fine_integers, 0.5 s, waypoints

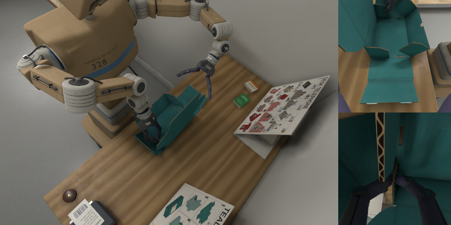R 502 -113 888, 54 -10 -84, 3 99 -9, 0, tips 0 -7 145, 0 6 145. L 472 192 963, -1 -77 -64, -100 0 0, 126, tips 0 99 130, 0 -101 130. Base. Camera 694 -359 1755, -24 40 -88, 76 64 8
50200,-11268,88769,61,25680,-1345,0,0,-700,14514,0,581,14462,47224,19183,96273,16998,-17015,7878,12610,0,9856,13034,0,-10071,13037,0,0,0

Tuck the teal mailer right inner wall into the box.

50113,-11318,88105,49,25813,-1363,13,0,1500,13214,0,-2319,12662,47358,16522,92972,16971,-17025,7844,12610,0,10132,12688,0,-10241,12889,10,3,0
